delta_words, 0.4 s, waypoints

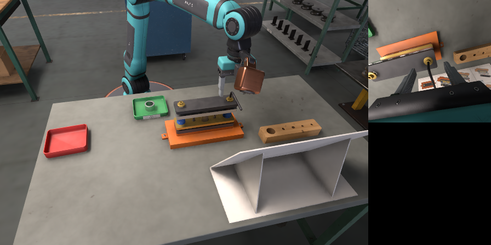R 171 483 666, 1 100 -8, 98 0 18, 70. Camera 668, 1 69 73, 100 -1 0

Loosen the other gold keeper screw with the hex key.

R right 57 down 3 near 29 tipaway 4 cw 4
